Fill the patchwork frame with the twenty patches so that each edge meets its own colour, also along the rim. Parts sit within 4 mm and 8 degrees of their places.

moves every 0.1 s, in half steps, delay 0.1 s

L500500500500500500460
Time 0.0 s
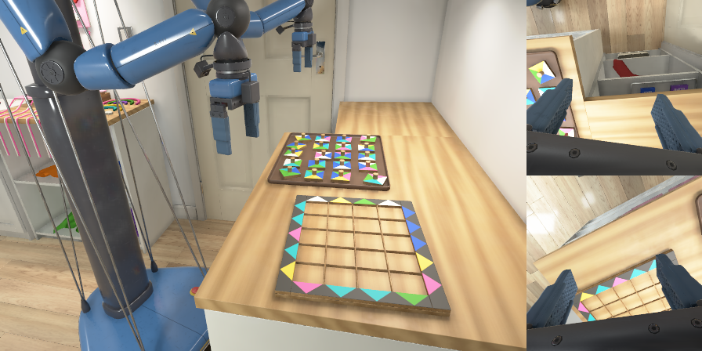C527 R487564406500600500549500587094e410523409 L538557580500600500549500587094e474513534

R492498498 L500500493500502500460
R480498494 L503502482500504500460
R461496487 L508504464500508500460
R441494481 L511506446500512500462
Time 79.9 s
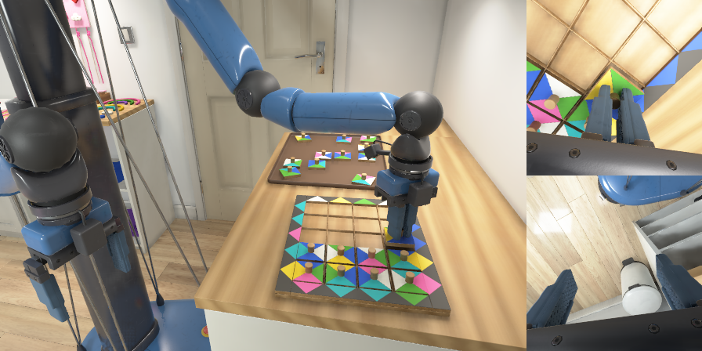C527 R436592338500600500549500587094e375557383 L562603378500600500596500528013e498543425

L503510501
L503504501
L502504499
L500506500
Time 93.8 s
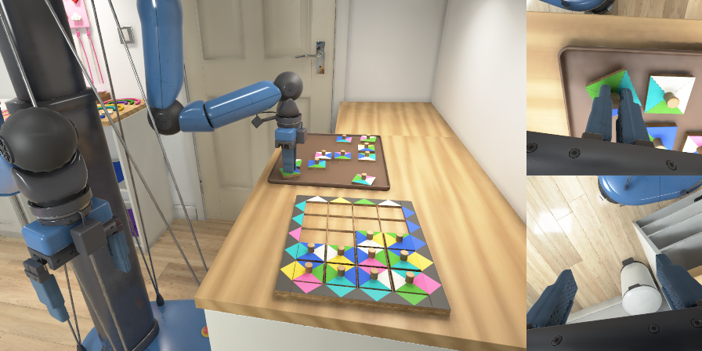C527 R436592338500600500549500587094e375557383 L516606462500600500537500593012e438562458

L505464478500504500500
L511474458500508500500
L516486435500510500500
L520494416500512500500
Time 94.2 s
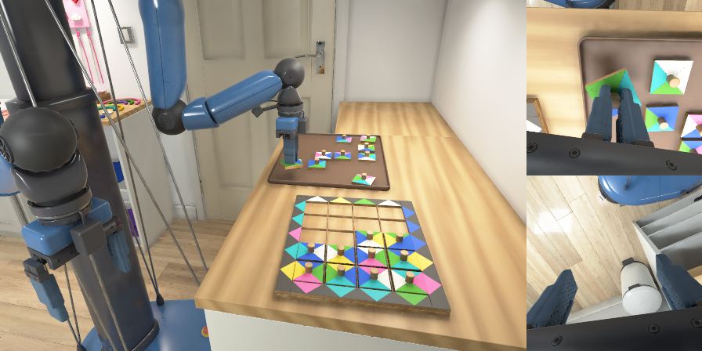C527 R436592338500600500549500587094e375557383 L518598457501600501540499591012e441562459

L525498401498516501500
L527500393498518501500
L528500388498518501500
L530500386498518501500
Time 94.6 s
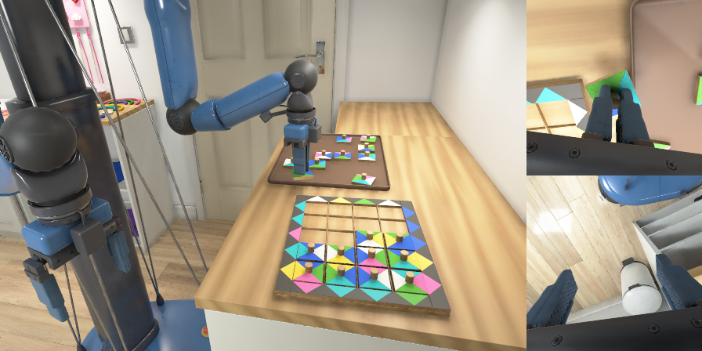C527 R436592338500600500549500587094e375557383 L523597436500600501551499586012e451563460

L530500386498518501500
L530500386499518498500
L528500388499518498500
L527498393498516501500
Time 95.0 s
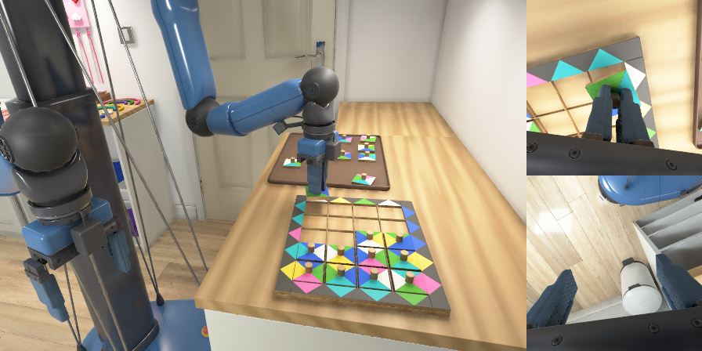C527 R436592338500600500549500587094e375557383 L529597411500600501562499578012e465562451

L525500401498514501500
L521504421497512499500
L516512440497510499500
L511524462499506498500
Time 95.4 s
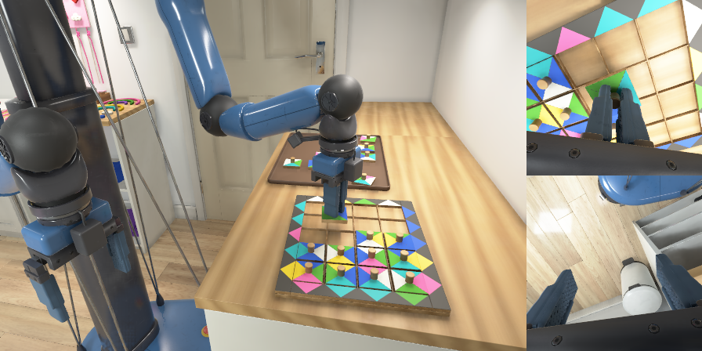C527 R436592338500600500549500587094e375557383 L534598389500600501571499571012e475558439

L505532478500504500500
L502522492
L502508499
hold
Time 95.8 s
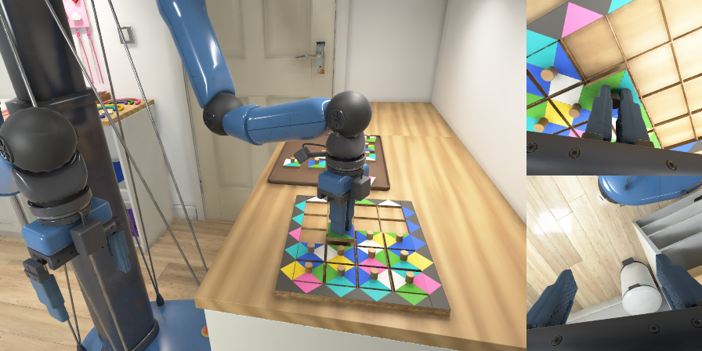C527 R436592338500600500549500587094e375557383 L536603383500600501573499568012e477556436

hold
L500504500
L500510500
L500512500
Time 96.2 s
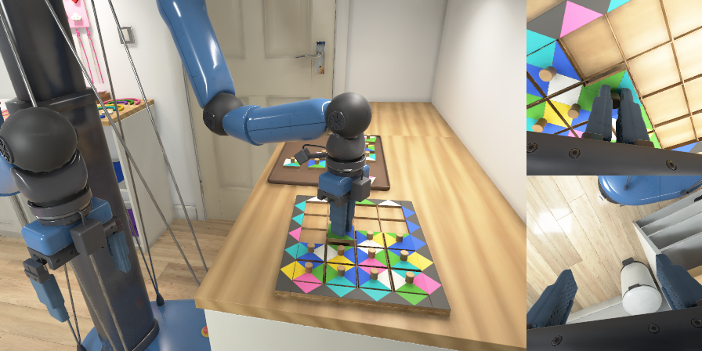C527 R436592338500600500549500587094e375557383 L536604383500600500573500568012e477556436

L500512500
L500508500
L498504501500498500521
hold
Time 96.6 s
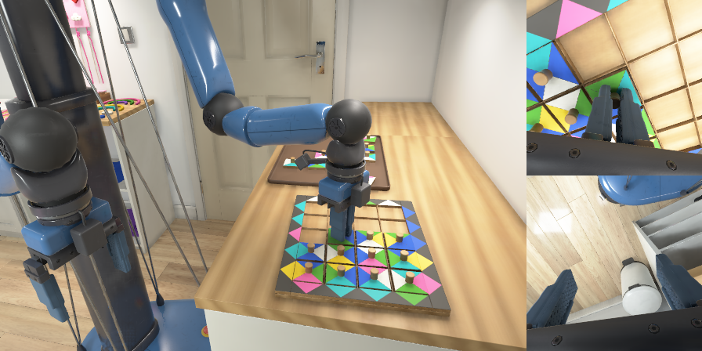C527 R436592338500600500549500587094e375557383 L536606383500600501573500568012e477556436

hold
hold
hold
L500500500
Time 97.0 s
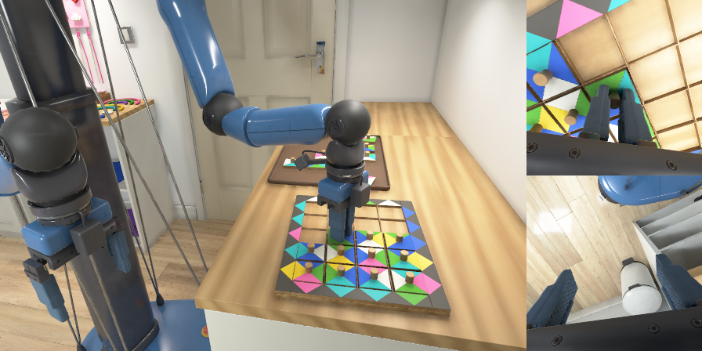C527 R436592338500600500549500587094e375557383 L536606383500600500572500569016e477556436

L500498500
L500484500
L501468502
L504464510499502498500
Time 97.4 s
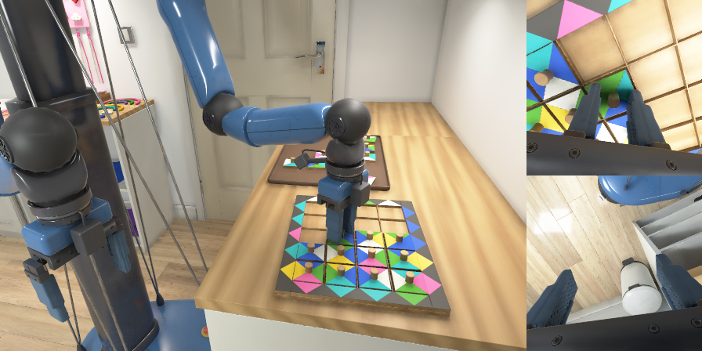C527 R436592338500600500549500587094e375557383 L536605383500600501572500569033e477556436

L505470523
L509480544500502500500
L513488562500504500500
L517494584501506502500
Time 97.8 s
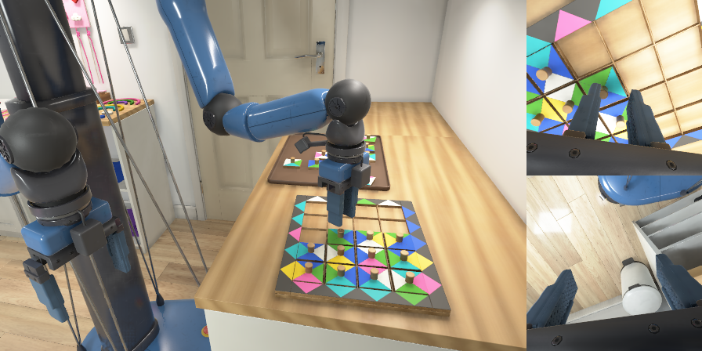C527 R436592338500600500549500587094e375557383 L537599387501600500573499568033e477557439

L521498598501508502500
L522500607500508500500
L523500611502506499500
L524500613502506499500
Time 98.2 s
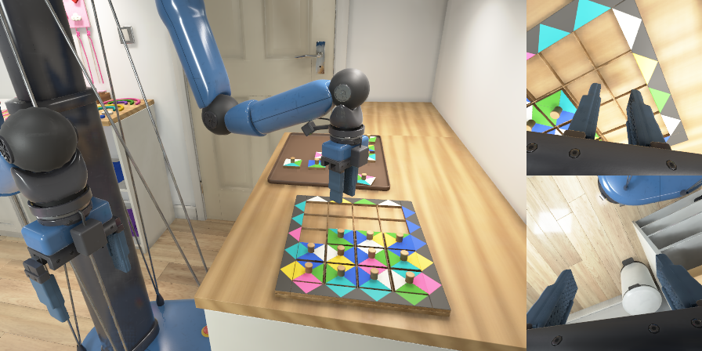C527 R436592338500600500549500587094e375557383 L542598410500600500577500564033e474559447

L524500613502508499500
L526500612502508499500
L526500612500508500500
L524500613500508500500
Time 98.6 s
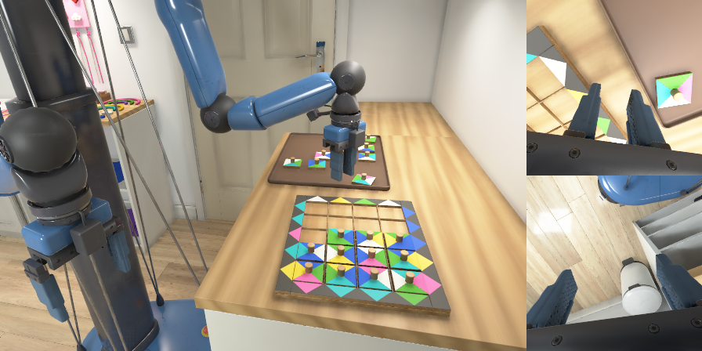C527 R436592338500600500549500587094e375557383 L547598435501600500580500560033e472560454

L525500614502508499500
L526500612502506499500
L524500610502506499500
L524500605503508501500
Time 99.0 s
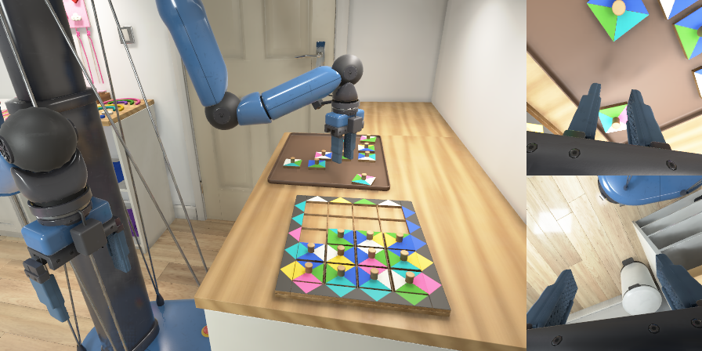C527 R436592338500600500549500587094e375557383 L552598457501600499583500555033e475560459

L523500597503506501500
L520502580502504499500
L515506561502504499500
L510514539
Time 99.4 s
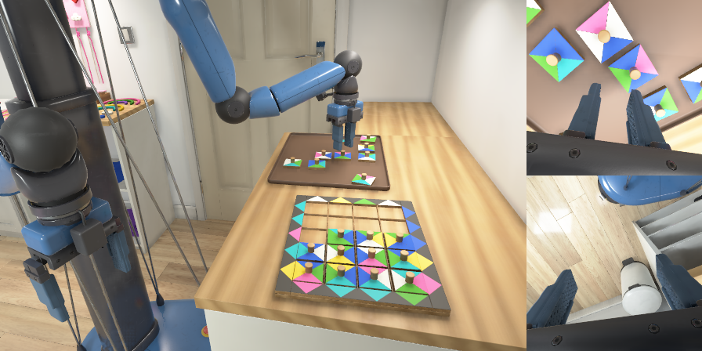C527 R436592338500600500549500587094e375557383 L557598481500600500586500551033e481558465

L506520520500502500500
L501516509
hold
L500500500
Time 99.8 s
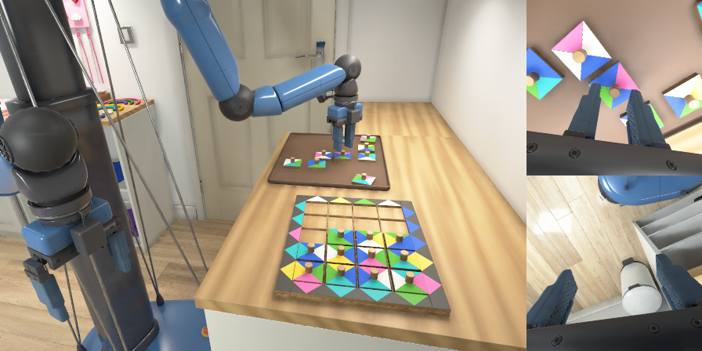C527 R436592338500600500549500587094e375557383 L559602487500600500587500549033e482557467

hold
L500502500
L500516500
L500528500
L500524500
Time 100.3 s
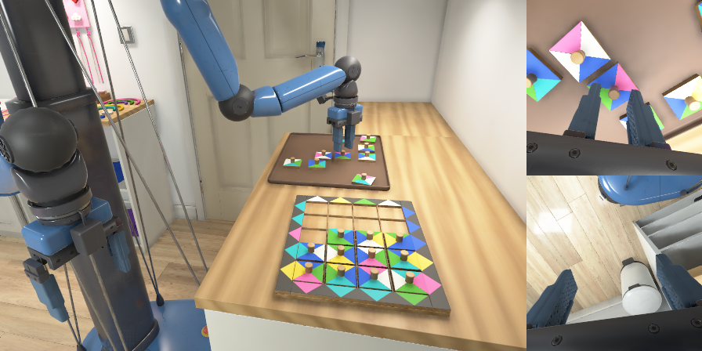C527 R436592338500600500549500587094e375557383 L559603487500600500587500549033e482557467

L500516500502500499474
hold
L499502498500500500500
hold
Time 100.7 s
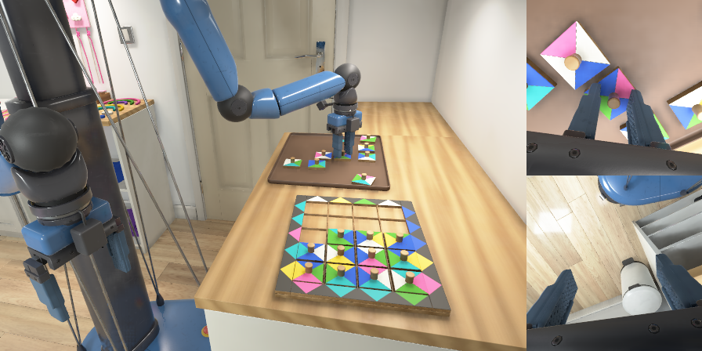C527 R436592338500600500549500587094e375557383 L559607487501600501587499549033e481558467

hold
hold
L501496502
L501480502
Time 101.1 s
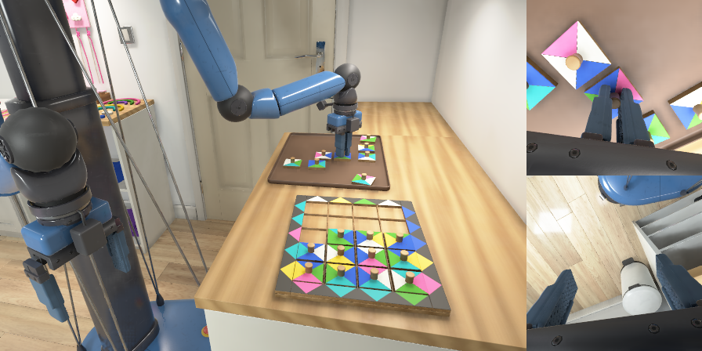C527 R436592338500600500549500587094e375557383 L558607487500600500587500549013e481558467

L499462498
L495458489500496500500
L492464477500490500500
L485474457500480500500
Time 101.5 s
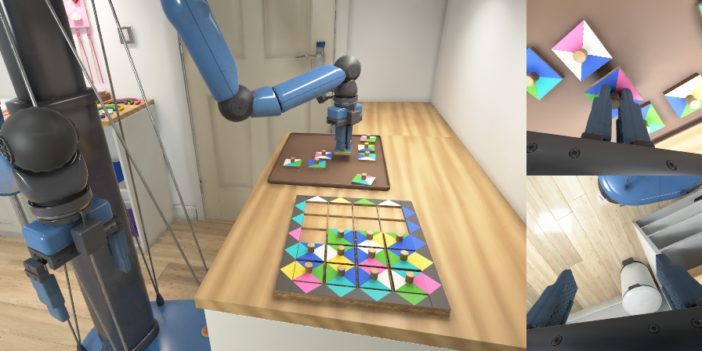C527 R436592338500600500549500587094e375557383 L558601486501600500586499551013e482558467

L479484440500472500500
L471494421498464501500
L466498405498456501500
L463500396500454500500
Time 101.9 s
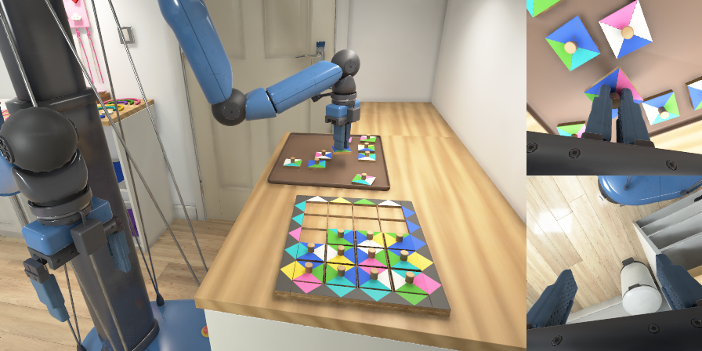C527 R436592338500600500549500587094e375557383 L554597473501600501574499567013e477559462

L462500391500452500500
L461500390498450501500
L461500390498450501500
L462502391498450501500
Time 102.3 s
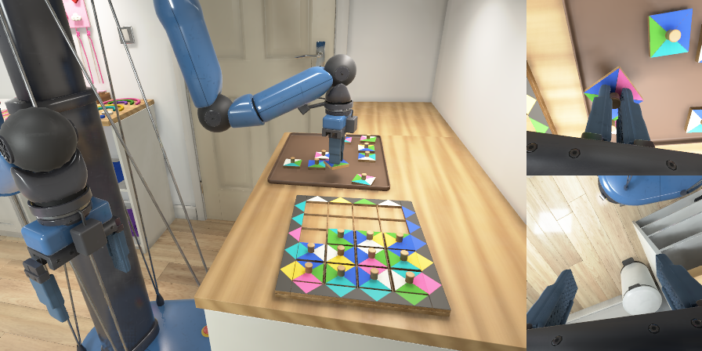C527 R436592338500600500549500587094e375557383 L545597449501600501544499590013e469561457

L462500391497450499500
L461500390497450499500
L461500390498450501500
L463500389498450501500
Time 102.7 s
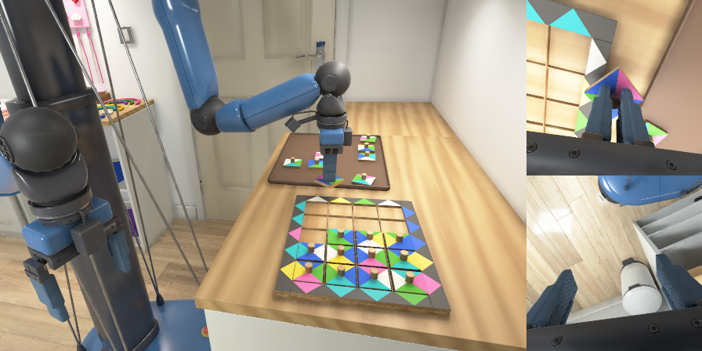C527 R436592338500600500549500587094e375557383 L537597425501600501507499600013e466562453

L464500390498450501500
L465500396498452501500
L468500404498458501500
L474504422500466500500
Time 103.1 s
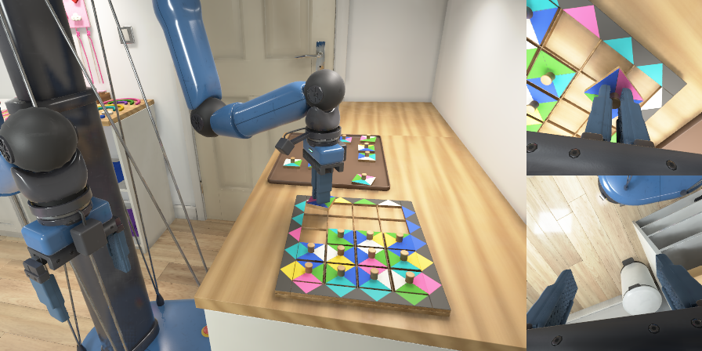C527 R436592338500600500549500587094e375557383 L528597401500600501470499595013e467561447

L480512442500472500500
L487524461497482499500
L493534478497490499500
L496524490
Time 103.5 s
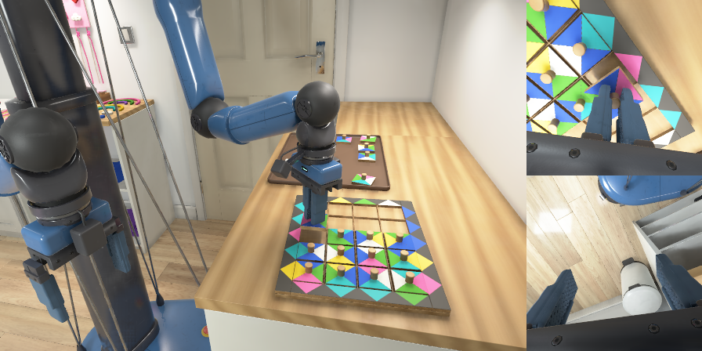C527 R436592338500600500549500587094e375557383 L523600387500600501450499587013e469560442

hold
L500500500500500500500
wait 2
L500504500500498500500
L502510499
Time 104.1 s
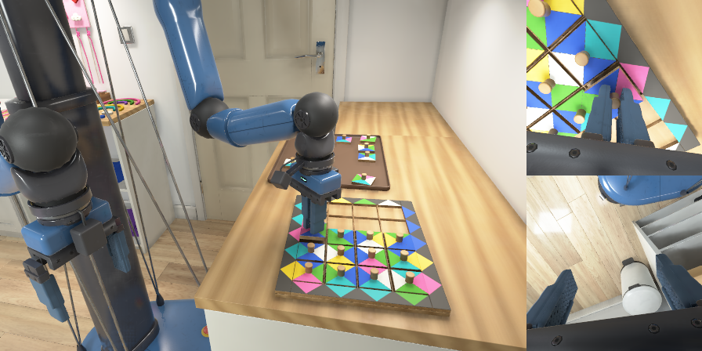C527 R436592338500600500549500587094e375557383 L523603386500600501449500586013e468560442

L500508500
L498504501
L498506501
L498508501
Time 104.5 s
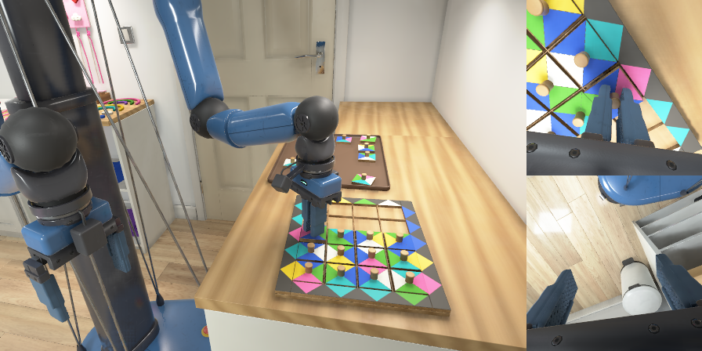C527 R436592338500600500549500587094e375557383 L523605386500600500448500585013e468560442

hold
L500502500500498500521
hold
hold
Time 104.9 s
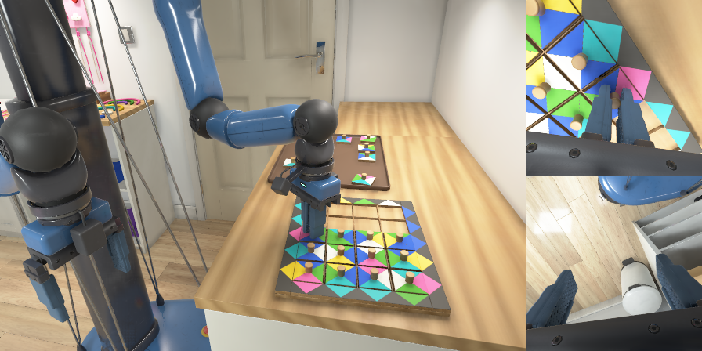C527 R436592338500600500549500587094e375557383 L523606386500600500447499585013e468560443

hold
hold
hold
L500498500
L500484500
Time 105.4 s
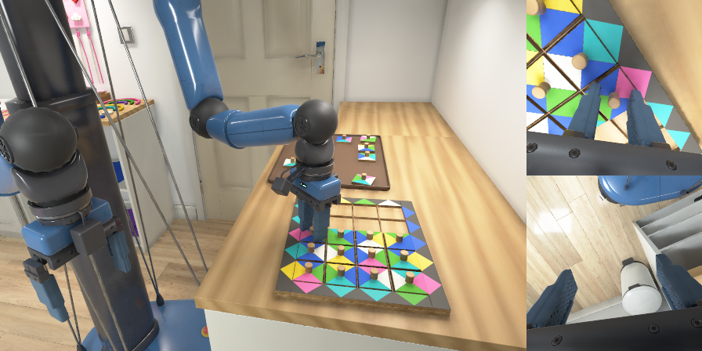C527 R436592338500600500549500587094e375557383 L523606386500600500447499585034e468560443

L501468502
L504464510
L511470521
L521480541500498500500
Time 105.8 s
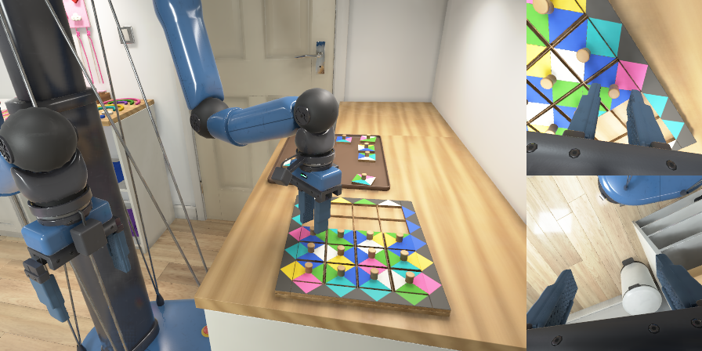C527 R436592338500600500549500587094e375557383 L523601387500600500447500585034e469560442

L532488558500496500500
L544496577500494500500
L550498591500492500500
L554500601500492500500
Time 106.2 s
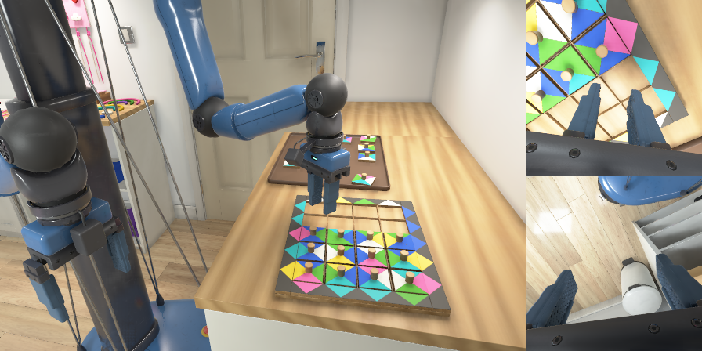C527 R436592338500600500549500587094e375557383 L530598399500600500445500583034e469560446

L556500604503492501500
L557500606503492501500
L557500606502494499500
L559500605502494499500
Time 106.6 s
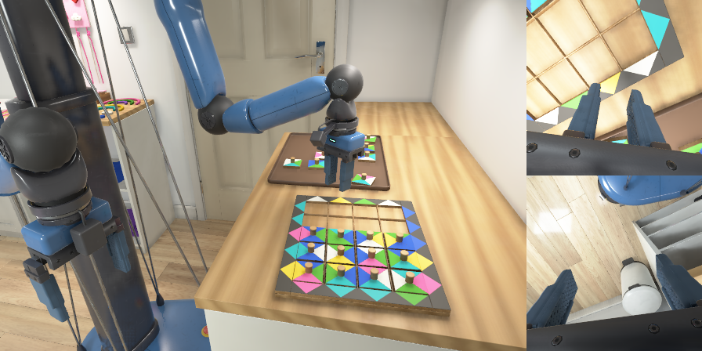C527 R436592338500600500549500587094e375557383 L543598422499600500440499580034e472560451

L559500605502492499500
L559500605502492499500
L559500605502492499500
L559498605502492499500
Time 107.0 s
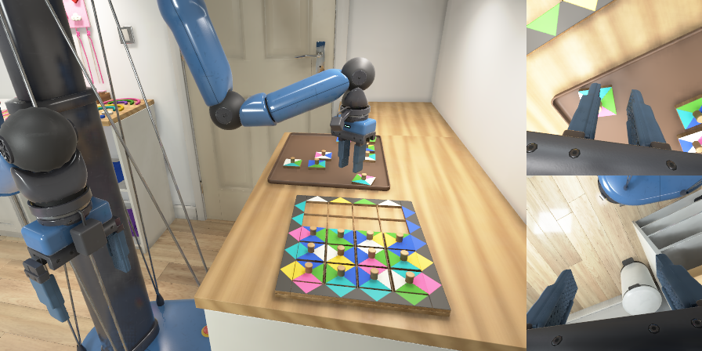C527 R436592338500600500549500587094e375557383 L556598446499600500435499576034e479559456

L556498604500492500500
L555500598500492500500
L552500590502494499500
L541502573502496499500
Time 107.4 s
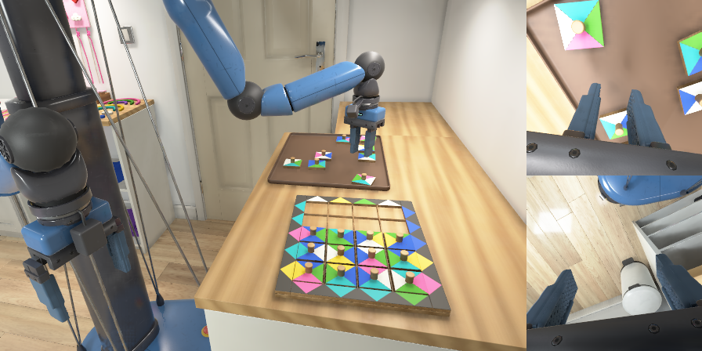C527 R436592338500600500549500587094e375557383 L568598469499600500431499572034e490554462

L531506556502496499500
L521514537
L512520519502498499500
L505514508
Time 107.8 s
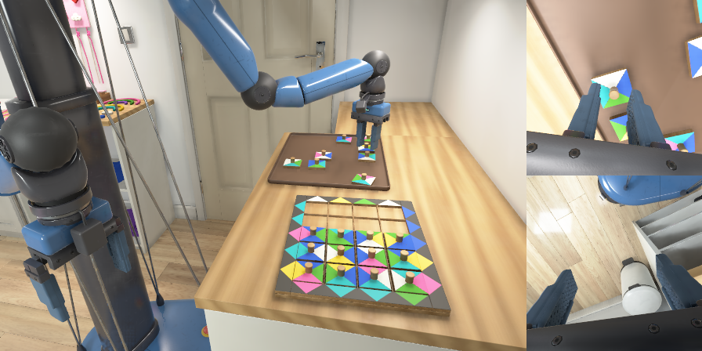C527 R436592338500600500549500587094e375557383 L575600482499600500429499570034e498550467

hold
hold
hold
L500516500
L500530500
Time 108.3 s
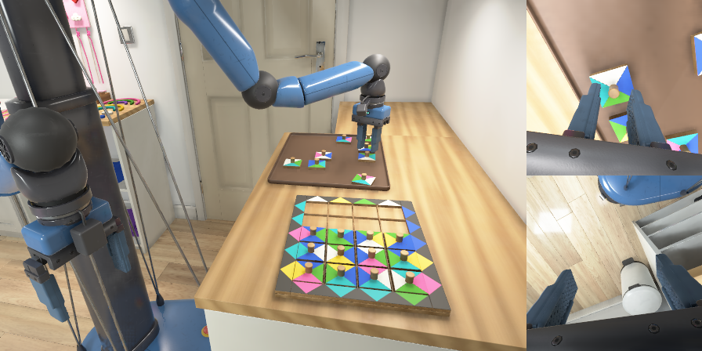C527 R436592338500600500549500587094e375557383 L576602483499600501428499570034e498550468

L500526500
L500516500500500500473
L500508500
hold
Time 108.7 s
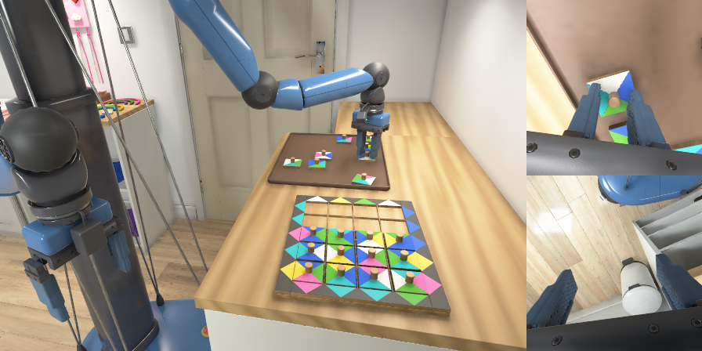C527 R436592338500600500549500587094e375557383 L576607483499600501428499570034e498550468

hold
hold
hold
hold
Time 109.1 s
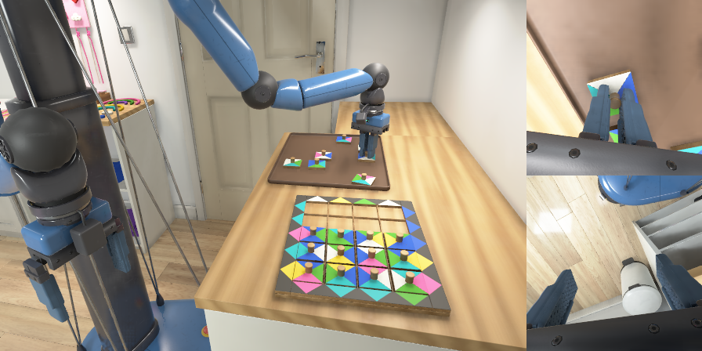C527 R436592338500600500549500587094e375557383 L576607483500600501428499570013e498550468

hold
L500496500
L500480500
L499462498
L498458494499506498500
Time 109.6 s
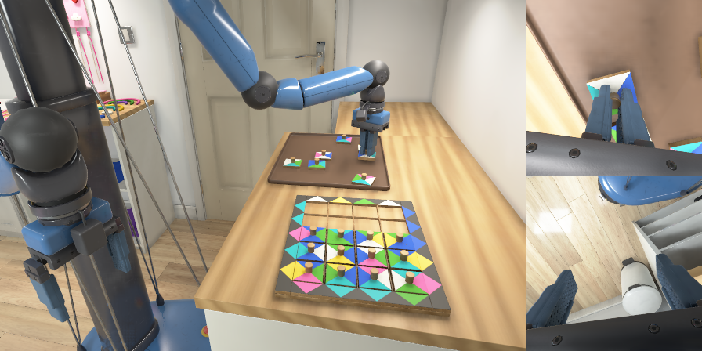C527 R436592338500600500549500587094e375557383 L576604483499600501428499570012e498550468

L498464485500516500500
L496474472500528500500
L496484460500538500500
L495494447500550500500
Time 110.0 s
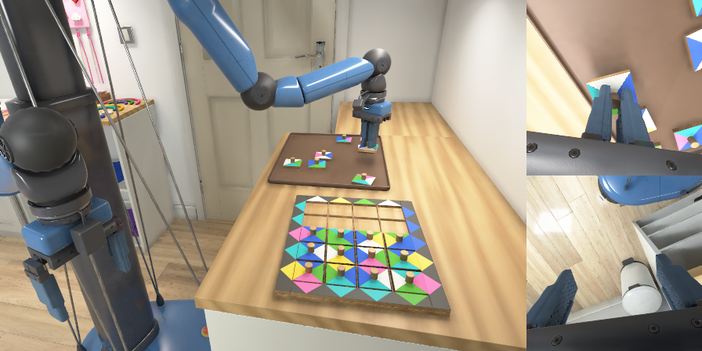C527 R436592338500600500549500587094e375557383 L575597478500600501440500580012e497551466

L493498436500560500500
L491500430498566501500
L492500427498568501500
L492500427500570500500
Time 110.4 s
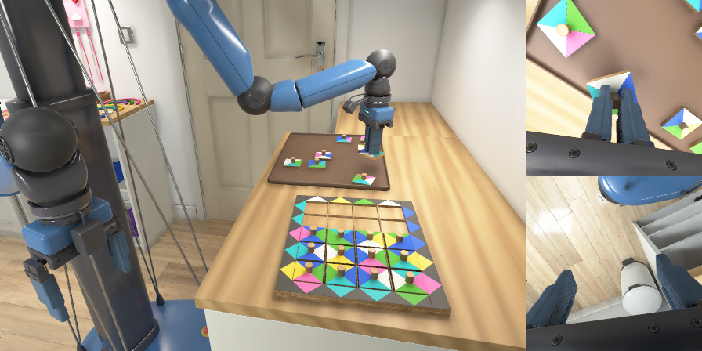C527 R436592338500600500549500587094e375557383 L574597464500600500484500599012e495552461

L490500428500570500500
L490500428500570500500
L493500429500570500500
L493500429500570500500
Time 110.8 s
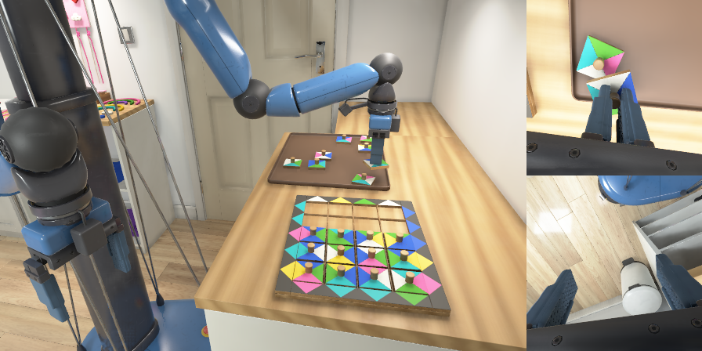C527 R436592338500600500549500587094e375557383 L572597447500600501537499593012e493553456

L492498427498568501500
L492498427498568501500
L490500428500570500500
L490500428500570500500
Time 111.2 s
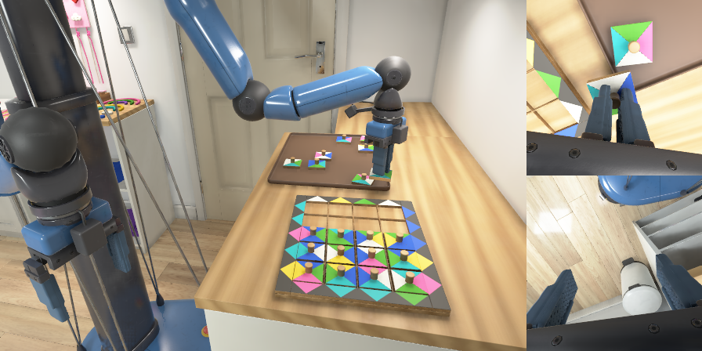C527 R436592338500600500549500587094e375557383 L570597433500600501575499566012e493553450

L492498427500570500500
L492498427497570499500
L493500429497570499500
L492500427500570500500
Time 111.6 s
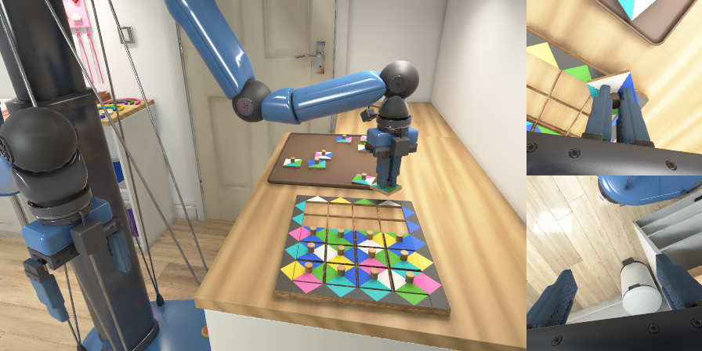C527 R436592338500600500549500587094e375557383 L568597417501600500599499517012e494551444

L490500428500568500500
L492498432500564500500
L492500439500560500500
L494504449497548499500
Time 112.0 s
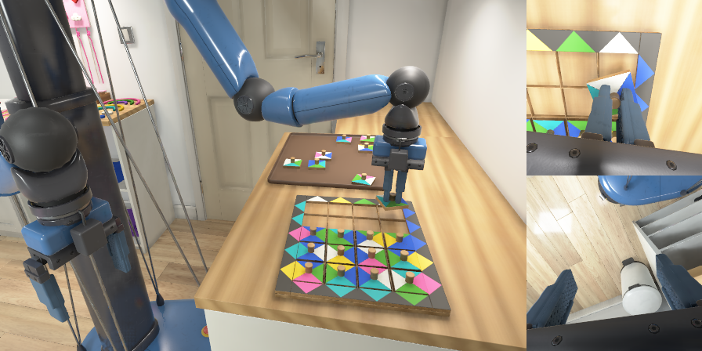C527 R436592338500600500549500587094e375557383 L566597399500600500591500460012e496549437

L495512463498536501500
L497524476500524500500
L499532487499514498500
L498522494
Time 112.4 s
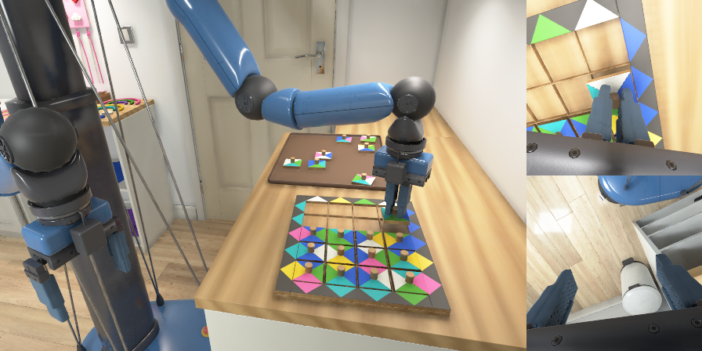C527 R436592338500600500549500587094e375557383 L565601392500600500579500438012e497547433

L499506498500502500500
hold
hold
L501506502500498500500
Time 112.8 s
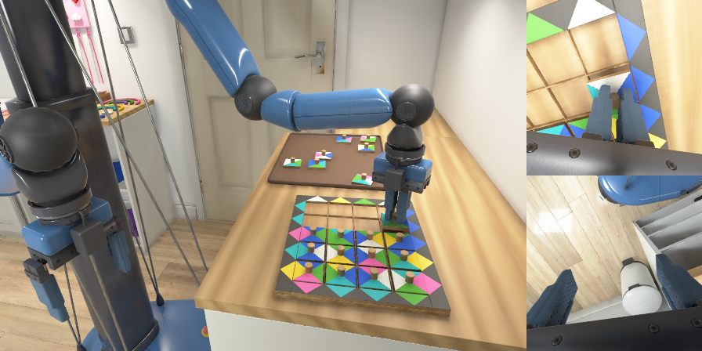C527 R436592338500600500549500587094e375557383 L565603391500600500577499437012e496547432

L501512502500496500500
L501510502500496500500
L502504499
L502504499
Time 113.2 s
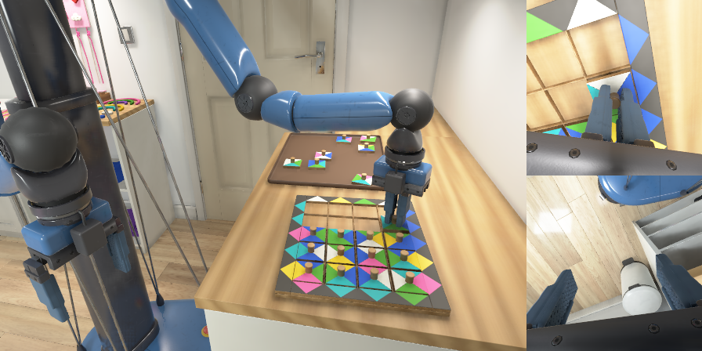C527 R436592338500600500549500587094e375557383 L565605391500600500579500438012e496547433

L500506500
L500506500
L500504500500500500521
hold
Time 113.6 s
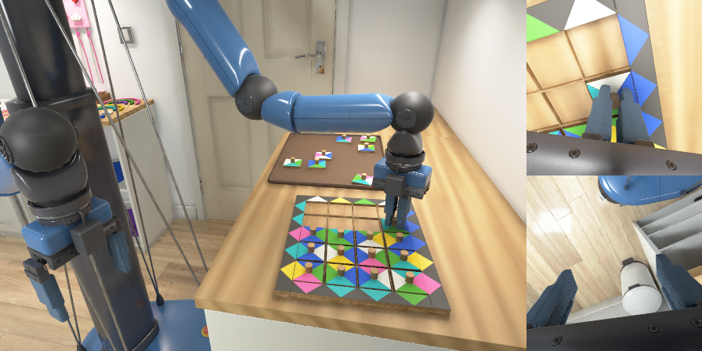C527 R436592338500600500549500587094e375557383 L565606391500600500579499438012e497547432

hold
hold
hold
hold
L498498501
